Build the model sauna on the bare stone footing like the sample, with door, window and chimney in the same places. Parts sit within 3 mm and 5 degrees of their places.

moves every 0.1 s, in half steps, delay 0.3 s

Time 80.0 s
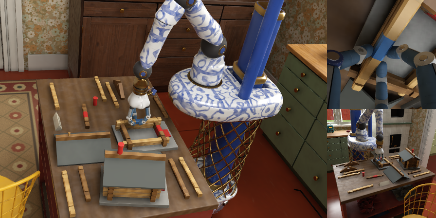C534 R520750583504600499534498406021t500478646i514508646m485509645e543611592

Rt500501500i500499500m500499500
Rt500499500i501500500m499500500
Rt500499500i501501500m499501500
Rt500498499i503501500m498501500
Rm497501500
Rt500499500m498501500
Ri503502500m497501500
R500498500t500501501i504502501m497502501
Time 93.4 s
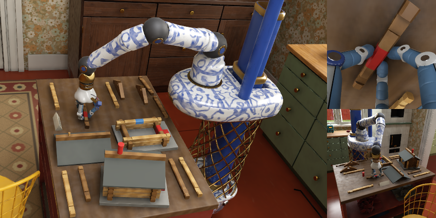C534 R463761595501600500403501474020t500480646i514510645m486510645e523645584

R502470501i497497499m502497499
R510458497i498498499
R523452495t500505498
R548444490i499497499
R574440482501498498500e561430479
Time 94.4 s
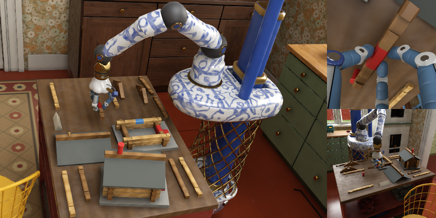C534 R481743591501600500404501472020t500479646i514510645m486510645e536627581

R629496472504496495500
R629500472501496496500e575464497
R627502471501496496500t500504499m501497499
R618504474501496496500
R606508477502496494500
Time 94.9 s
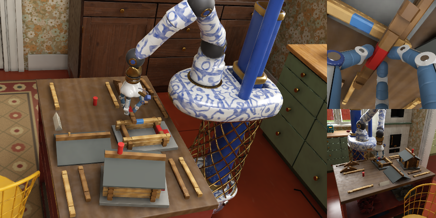C534 R514739585503600502405504469020t500479646i514510645m486510645e557611580

R585516482
R562522486
R534526493
R514526497
R503518499
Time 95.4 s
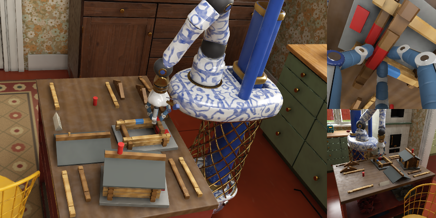C534 R541741579505600503406506466020t500479647i514509645m486509645e572605580

hold
hold
hold
R500504500499498497500
R499506502
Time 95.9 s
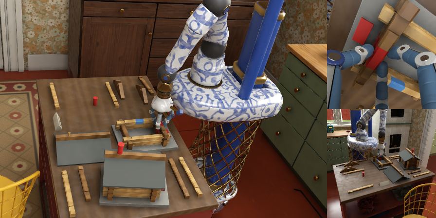C534 R544746578506600503406506466020t500479647i514509645m486509645e570608578

R499506502
R500506500
hold
R500504500
R500504500
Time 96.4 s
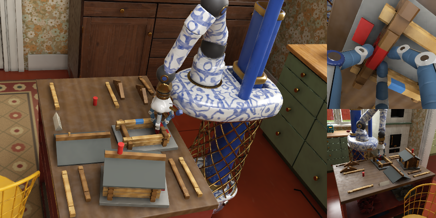C534 R544747579507600503406507465020t500479647i514509645m486509645e569608578

R500504500
hold
hold
R499500502
hold
R497500501
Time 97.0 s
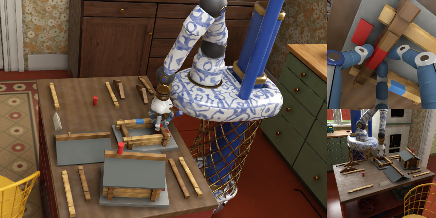C534 R544748578507600503406507465020t500479647i513509645m486509645e568609577

R498500499
hold
R501500498
R503500499
Re509502493
R502500501
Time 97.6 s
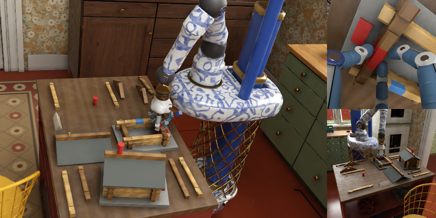C534 R544748578507600503406507465020t500479647i513509645m486509645e567609577

R502500501
R501500503
R499500504
hold
R497500501
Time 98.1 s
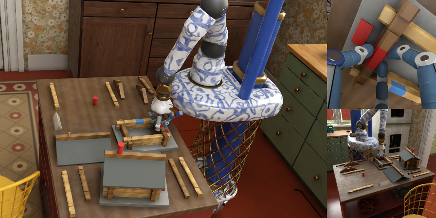C534 R544748578507600503406507465020t500479647i513509645m486509645e568609576

R498500499
R499500497
hold
hold
hold
hold
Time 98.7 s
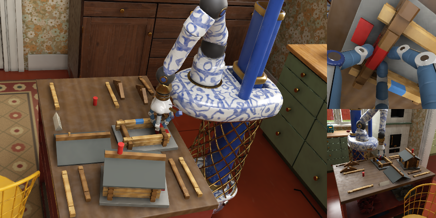C534 R544748579507600503406507465020t500479647i513509645m486509645e568609576

R499500497500502500500
hold
Rt500504498i499498499m501499499
Rt500501500i500499500m500499500
Rt500499500i501500500m499500500
Rt500498500i501501500m498500500
Rt500498500i502501500m498501500
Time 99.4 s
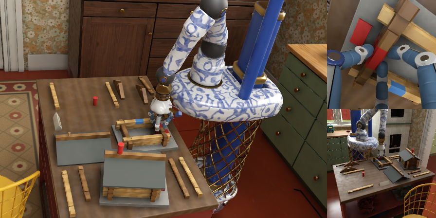C534 R544748578507600503406507466020t500479647i513509645m486509645e568610576

Rt500498500i503501500m497501500
hold
Ri503501501m497501501
Ri503501501m497501501
R499486502i504501501m497501501
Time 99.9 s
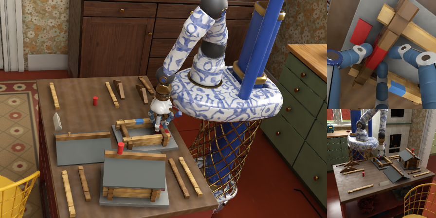C534 R544748578507600503406507466025t500476647i515510645m485510645e568610576

R496472505t500498500i505502501m495502501
R482468515i505502501m495502501
R465472526499498502500
R446478544
R432484560499498504500
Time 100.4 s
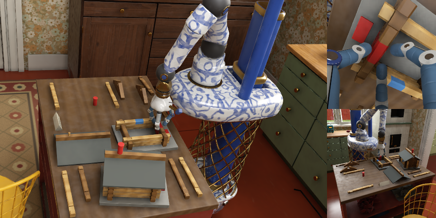C534 R543745579507600502406507466033t500474647i521512646m480512646e570608577

R419492577498496506500
R416498591498496506500
R423500602498496506500e429504549
R431502609497496508500e433504557
R445502616499496508500e436500571
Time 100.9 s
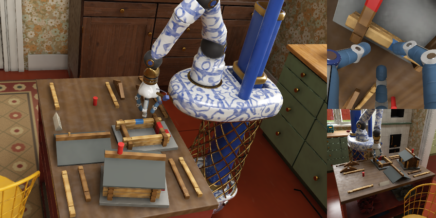C534 R527740593504600500407504464037t500473647i523513647m477513646e562605585

R459502621499496508500e442498583
R474502625497496508500e452496593
R490502628497496508500
R509502629498496506500
R522502627500494506500
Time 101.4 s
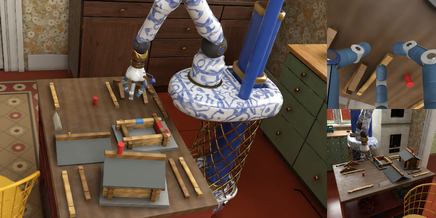C534 R511741622498600498408497461037t500473647i523513647m477513646e544605602

R534506623500494506500
R545512618498496506500e501504611
R551522607498498506500e502512607
R552528593501498504500e502518601
R546534572501498503500
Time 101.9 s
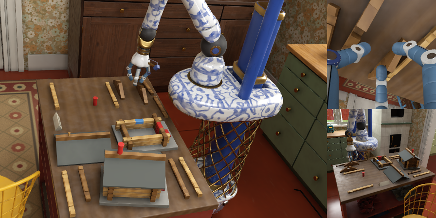C534 R515742654492600495410491457037t500473647i523513647m477513646e538604631

R536536553499498502500
R522534533
R513528517
R504518506
hold
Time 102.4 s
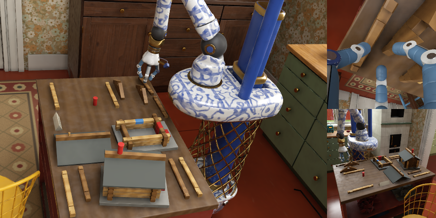C534 R526750674489599493411487456037t500473647i523513647m477513646e538609656

hold
hold
R498516499
R498534499500502500500t500504499i497499500m502499500
R498538499t500506499i495498500m504498500
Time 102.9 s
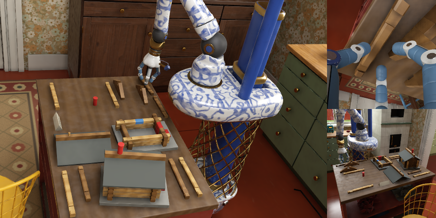C534 R527753675489599493411487455037t500473647i523513647m477513646e537612661

R500528500i495497500
R500514500t500505500i496497500m504498500
Ri496497500m504498500
Rt500501500i498498499m502499499
Rt500504498i494496497m505496497
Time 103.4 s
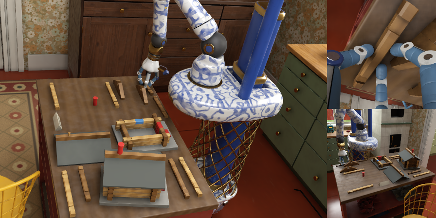C534 R526761675489599493411487456029t500479646i519511647m480512647e532618664

Rt500506497i492495496m507495496
Ri494496496m505496497
Rt500507497i495495497m504496498
R500500500i498495498m503496499
Ri496495498m504496498
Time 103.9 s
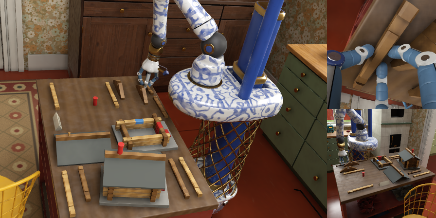C534 R526761675489599493411487456021t500480646i514510645m485510645e532619664

hold
R500498500
R500486500t500506498i497496499m502497499
R498472499t500505498
R496460494i498497499m501497500e537462492
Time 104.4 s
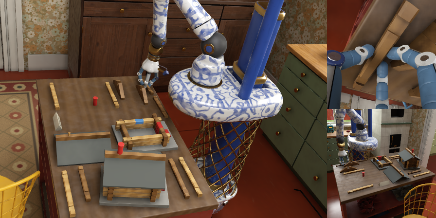C534 R526761675489599493411487456019t500480646i513509645m486510644e532619664

R492452487e536456477
R482440468e524450440
R470432449501502498500
R456440422501502496500i499496499
R449454405501504496500
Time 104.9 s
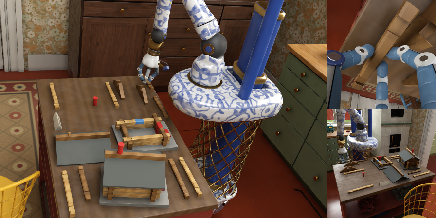C534 R525752673489599494411487456020t500480646i513510645m486510645e538612661

R446470391501504496500
R450484384501504496500
R454492379502504494500
R459494377
R466492375501504496500
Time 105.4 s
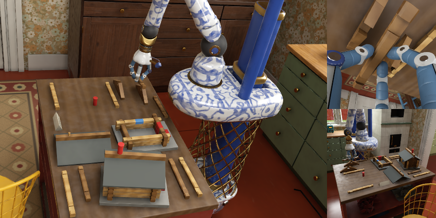C534 R514739651492600495410490458020t500479646i513510645m486510645e540602634

R473492373499504496500t500504499m501497499e525514396
R480492374501504496500i499497499m501498499
R487494372501504496500t500505498
R493494372501504496500
R499496372499504496500
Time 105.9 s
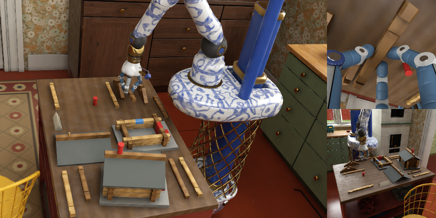C534 R506738619496600498408496461020t500479647i513509645m486510645e543604606

R505498374499504496500
R511502376501504496500e541528432
R515512388e536532436
R518520402501502498500
R516524425499502497500
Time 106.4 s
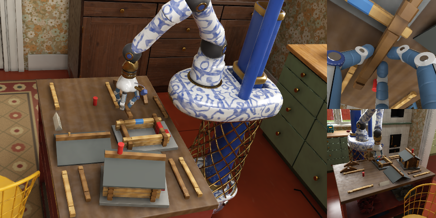C534 R505737587500600500407500464020t500479647i513510645m486510645e554609585

R511528445499502497500
R505530468
R502528488
R501516498
hold
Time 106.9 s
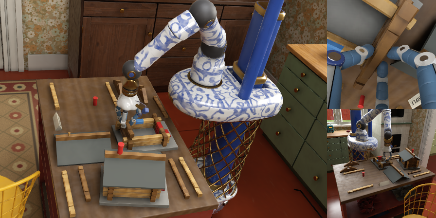C534 R509743566503600502406503466020t500479646i513510645m486510645e560617572

R502500501
hold
hold
hold
R498502499
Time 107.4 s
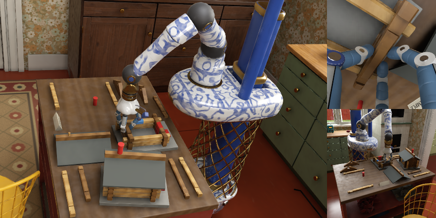C534 R510746565502600501406503466020t500479647i513510645m486510645e558620570

R497504501500502500500
R499506502
R500506500
R500504500
R500504500
R499504502
R499504502
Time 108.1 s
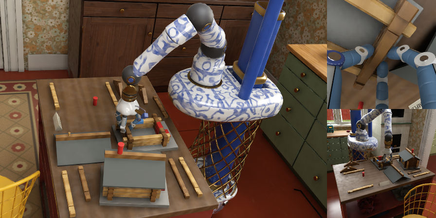C534 R509747565502600501406503467020t500479646i513510645m486510645e558620570

hold
R500502500
Ri498498499m500497499
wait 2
R498500499
hold
R498500499
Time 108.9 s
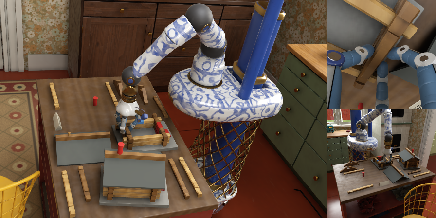C534 R509748565502600501406503467020t500480646i513510645m486510645e557621570

R501498498499502502500
hold
R503500499
R502500501
R503500503
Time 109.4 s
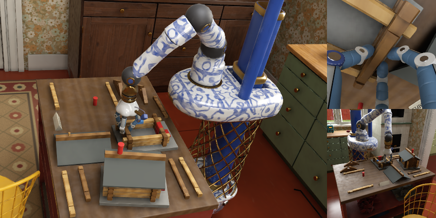C534 R509748565502600501406502467020t500480646i512510645m486510645e557621570

R501500504
R499500504
R497500501
R496500499
hold
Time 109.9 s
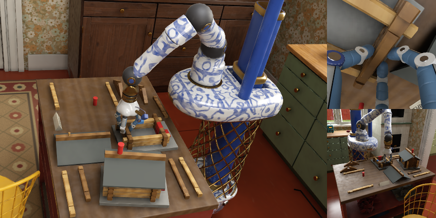C534 R509748565502600501405502467020t500480646i512510645m486510645e557621570

R499500497
R501500498
R503500499
hold
hold
